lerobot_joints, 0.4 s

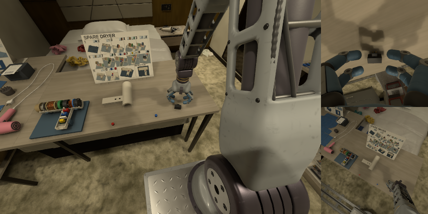R joints 2 29 126 0 25 108, 721 -18 48, 0 0 -100, -35 -94 0, 46, tips 18 -31 131, 18 31 131, -18 31 130, -18 -31 131. Torso joints 394. Base. Camera 292 175 559, 62 -12 -78, -20 -98 0
{"j1.pos": 2.5, "j2.pos": 29.1, "j3.pos": 126.3, "j4.pos": 0.1, "j5.pos": 24.8, "j6.pos": 107.7, "grip.pos": 36, "thumb_x.pos": 18.5, "thumb_y.pos": -31.0, "thumb_z.pos": 130.6, "index_x.pos": 18.4, "index_y.pos": 30.8, "index_z.pos": 130.6, "middle_x.pos": -18.4, "middle_y.pos": 30.8, "middle_z.pos": 130.2, "ring_x.pos": -18.4, "ring_y.pos": -30.9, "ring_z.pos": 130.5, "t1.pos": 394.2, "forward.pos": 0.0, "left.pos": 0.0, "turn_left.pos": 0.0}

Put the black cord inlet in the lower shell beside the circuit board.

{"j1.pos": 2.4, "j2.pos": 30.1, "j3.pos": 126.3, "j4.pos": 0.0, "j5.pos": 23.9, "j6.pos": 107.7, "grip.pos": 37, "thumb_x.pos": 18.5, "thumb_y.pos": -31.6, "thumb_z.pos": 131.2, "index_x.pos": 18.4, "index_y.pos": 30.9, "index_z.pos": 130.2, "middle_x.pos": -18.4, "middle_y.pos": 30.2, "middle_z.pos": 130.6, "ring_x.pos": -18.4, "ring_y.pos": -31.0, "ring_z.pos": 130.1, "t1.pos": 394.2, "forward.pos": 0.0, "left.pos": 0.0, "turn_left.pos": 0.0}
